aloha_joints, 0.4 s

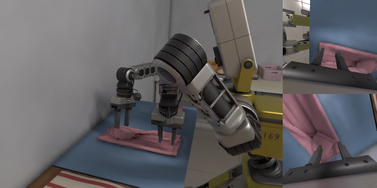R joints 105 11 -96 78 -71 79 -96, 470 39 75, 1 20 -98, 31 93 19, 50. L joints 147 30 -127 137 -53 51 -11, 268 88 67, 1 -12 -99, 100 0 1, 37. Torso joints 228. Base. Camera 148 797 492, 28 -90 -32, -95 -31 2
[2.557, 0.518, -2.221, 2.386, -0.932, 0.894, -0.188, 0.34, 1.828, 0.193, -1.679, 1.369, -1.235, 1.377, -1.671, 0.46, 0.228, 0.000, 0.000, 0.000]

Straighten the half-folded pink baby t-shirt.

[2.557, 0.518, -2.221, 2.386, -0.933, 0.894, -0.188, 0.34, 1.875, 0.316, -1.714, 1.517, -1.220, 1.392, -1.359, 0.46, 0.228, 0.000, 0.000, 0.000]
